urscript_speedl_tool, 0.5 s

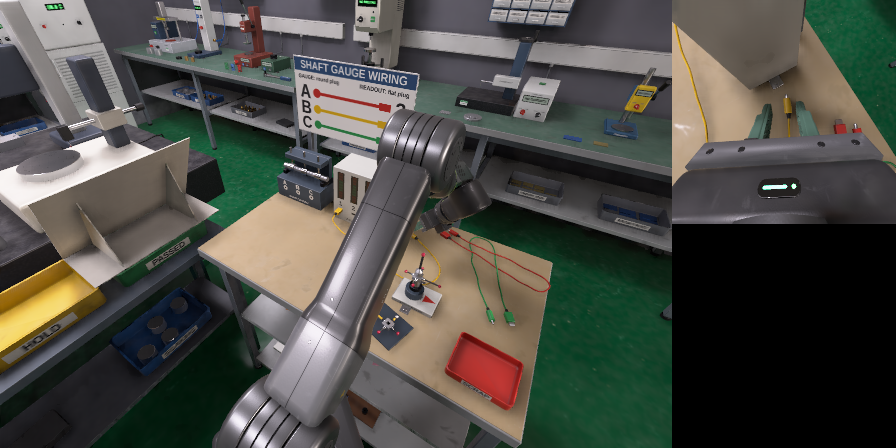R 254 618 734, -33 80 51, 84 0 54, 34. Base. Camera 681, 0 64 77, 100 0 0

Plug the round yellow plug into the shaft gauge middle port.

speedl(in_tool([-0.011, 0.008, 0.006, 0.03, 0.00, -0.03]), a=5)
rq_move(177)
set_base([0.000, 0.000, 0.000])
